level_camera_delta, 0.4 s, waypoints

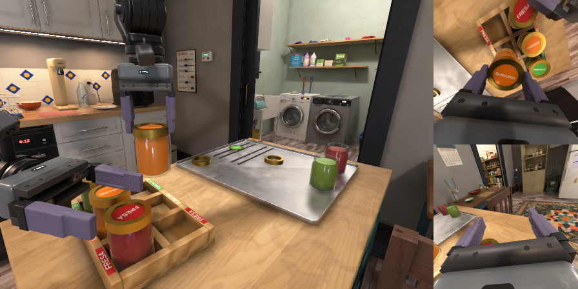R -133 158 256, 98 10 -18, -18 0 -98, 94. L -135 104 452, 0 100 0, -100 0 -10, 72. Base. Camera 330, 0 30 95, 100 -1 0

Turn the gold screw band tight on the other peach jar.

R499500473500500500500 L497499498500495500488
